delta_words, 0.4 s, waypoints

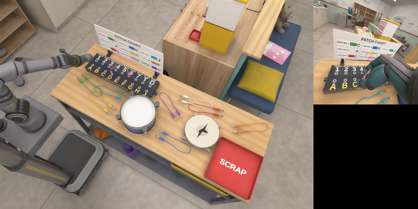R -414 1013 804, -20 90 39, 89 0 46, 12, tips 13 21 105, 13 57 105, 5 36 62. Base. Camera 1259, 0 89 45, 100 0 0

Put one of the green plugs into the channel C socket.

R left 42 down 160 near 5 tipaway 14 ccw 17 tipleft 10 close 1t500500500i500500500m500500500 B500500500
